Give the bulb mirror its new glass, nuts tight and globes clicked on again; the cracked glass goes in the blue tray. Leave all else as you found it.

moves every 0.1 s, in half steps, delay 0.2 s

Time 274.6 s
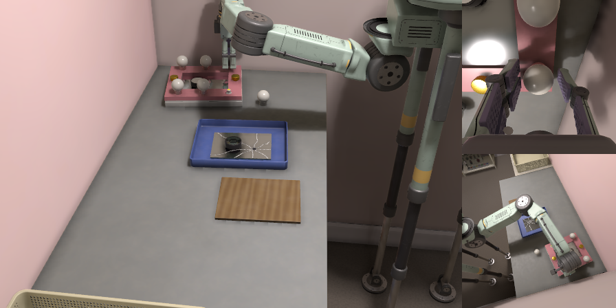C535 R496699671500600500500500600051e513639582

R505454492
R514442477e510468479
R528452452e512466453
R544474427e514476425
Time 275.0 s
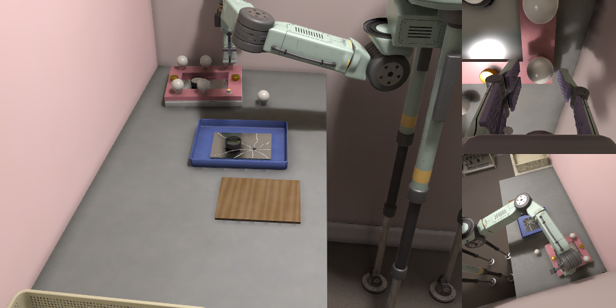C535 R498690669500600500500500600051e515635580

R553500414e515490409
R556512408e520496405
R556516408e524502406
R556522408e528506408
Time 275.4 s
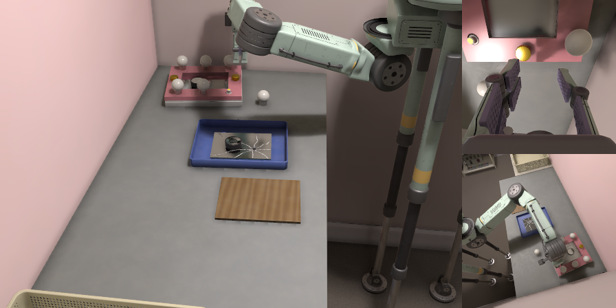C535 R507687654499600501500499600051e517631566

R553526414e529510414
R551530420e531514420
R539530437e527514438
R528528456
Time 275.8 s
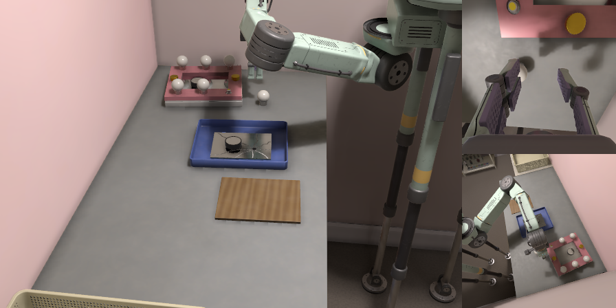C535 R520693633499600501500499600051e525633542

R514520477
R505510490
R502504498
hold
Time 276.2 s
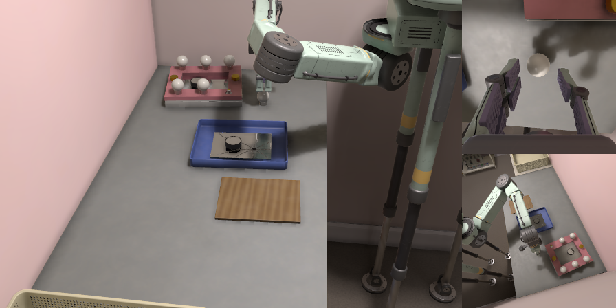C535 R523697627499600501500499600051e528635536

hold
R498520500
R498540500500500498500
R500548500
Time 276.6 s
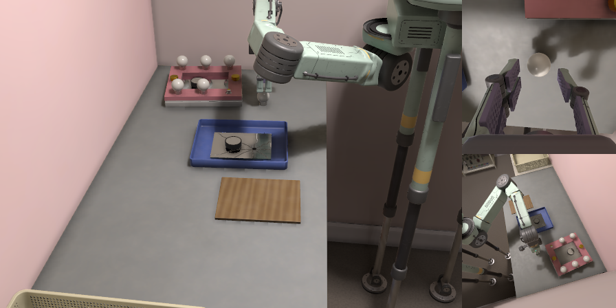C535 R523699627500600500500500600051e527636536

R502546500
R502532500
R500518502
R500508500
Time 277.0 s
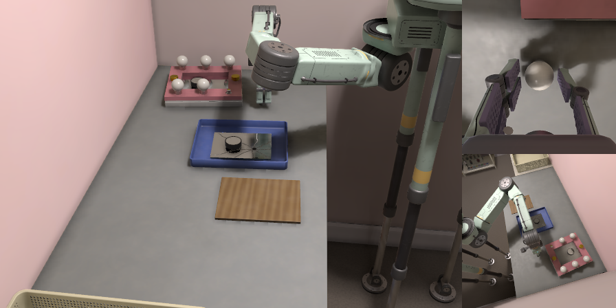C535 R524708627501600500500500600051e526641536

hold
hold
R498500500500500500478
Re502490500
R500500500
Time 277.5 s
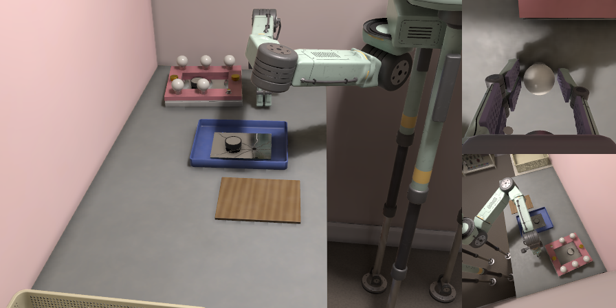C535 R524709627501600500500500600051e525641536

hold
hold
hold
hold
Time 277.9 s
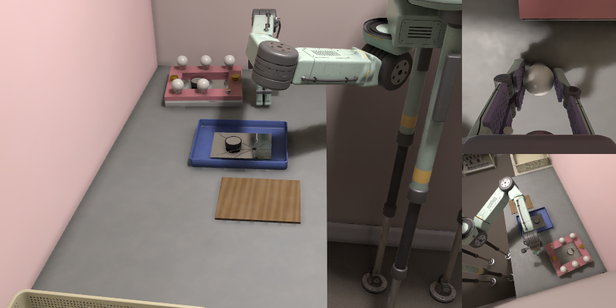C535 R524709627501600500500500600037e526640536

hold
R500500500500500500490
hold
hold
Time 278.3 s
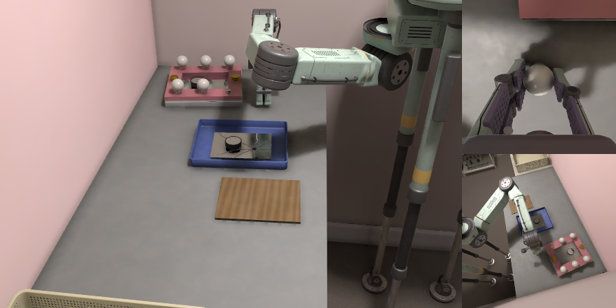C535 R524709627501600500500500600036e526640536

hold
hold
R498482502
R492464501
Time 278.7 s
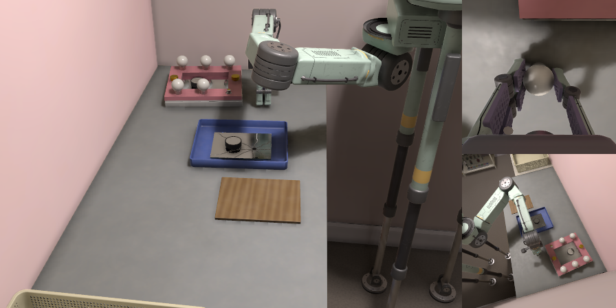C535 R524709627501600500500500600036e526640536

R474454502
R452450502
R429450504
R417452505
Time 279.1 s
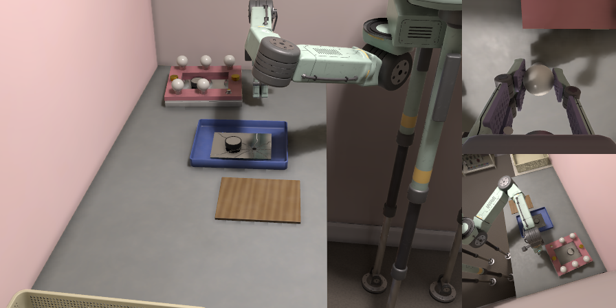C535 R518700627501600500500500600036e526637537

R417468505e492488521
R427482504
R450502502
R470518502
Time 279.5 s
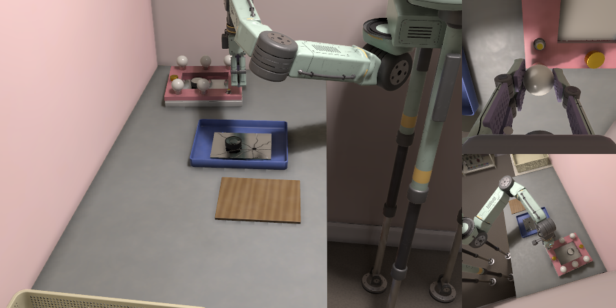C535 R501692628501600500500500600036e524636541

R486516501
hold
hold
hold
